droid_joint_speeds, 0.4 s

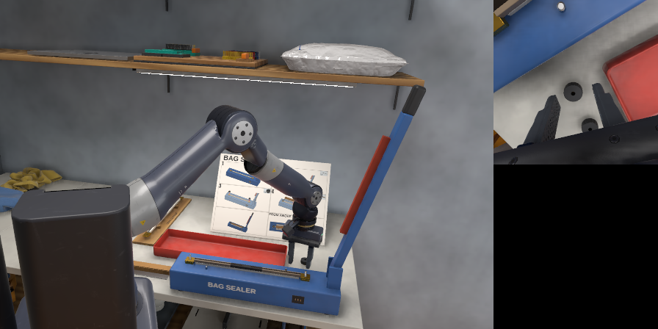R joints 74 62 62 0 56 -32, 220 -547 56, -1 1 -100, 66 75 0, 44. Torso joints 542. Base. Camera -655 -75 685, 90 -30 -32, -30 -95 5

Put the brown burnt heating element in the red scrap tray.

[-0.05, -0.63, 0.73, 0.00, -0.12, 1.53, 0.60, 0.000, 0.000, 0.000, 0.000]
